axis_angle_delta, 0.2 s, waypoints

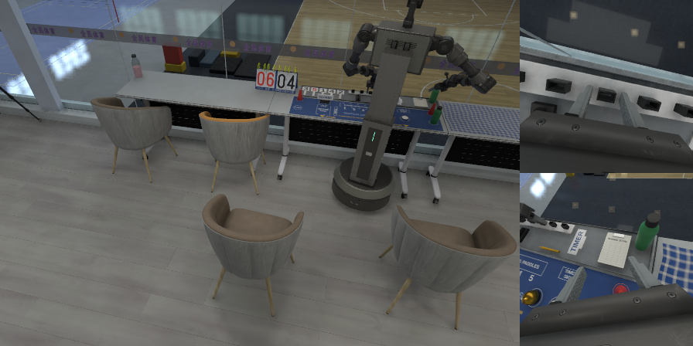R 420 -312 961, 53 47 -71, 67 -75 0, 76. L 480 188 786, 25 7 -96, 25 -97 0, 49. Base. Camera -2431 -204 2269, 66 35 -67, 47 -88 0

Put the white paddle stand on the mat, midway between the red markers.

right position: 0.0 0.0 0.0
left position: 0.0 0.0 -0.2; rotation: 0.53 0.11 0.84 0.3; gripper: 1.5
base: 0.0 0.0 0.0
